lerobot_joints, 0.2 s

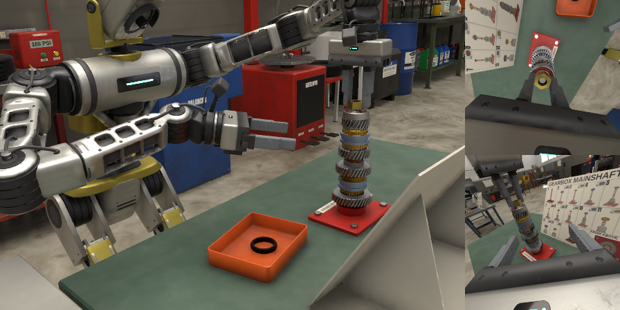R joints 71 33 -79 120 9 -43 -113, 491 60 973, 70 70 -15, 71 -71 0, 100. L joints 110 29 -92 59 -79 106 -55, 548 221 1017, 0 0 -100, -100 -5 0, 29. Torso joints 296. Base. Camera 991 -580 1217, -67 67 -33, 71 70 -4
{"right_j1.pos": 70.8, "right_j2.pos": 32.9, "right_j3.pos": -78.5, "right_j4.pos": 119.7, "right_j5.pos": 9.3, "right_j6.pos": -42.6, "right_j7.pos": -112.6, "right_grip.pos": 91, "left_j1.pos": 110.4, "left_j2.pos": 29.0, "left_j3.pos": -91.8, "left_j4.pos": 59.3, "left_j5.pos": -78.6, "left_j6.pos": 106.0, "left_j7.pos": -55.5, "left_grip.pos": 27, "t1.pos": 295.9, "forward.pos": 0.0, "left.pos": 0.0, "turn_left.pos": 0.0}

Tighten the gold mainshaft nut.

{"right_j1.pos": 70.8, "right_j2.pos": 32.9, "right_j3.pos": -78.5, "right_j4.pos": 119.7, "right_j5.pos": 9.2, "right_j6.pos": -42.6, "right_j7.pos": -112.6, "right_grip.pos": 91, "left_j1.pos": 109.4, "left_j2.pos": 29.2, "left_j3.pos": -89.9, "left_j4.pos": 59.4, "left_j5.pos": -79.6, "left_j6.pos": 106.5, "left_j7.pos": -81.9, "left_grip.pos": 18, "t1.pos": 295.9, "forward.pos": -0.2, "left.pos": 0.1, "turn_left.pos": 0.0}
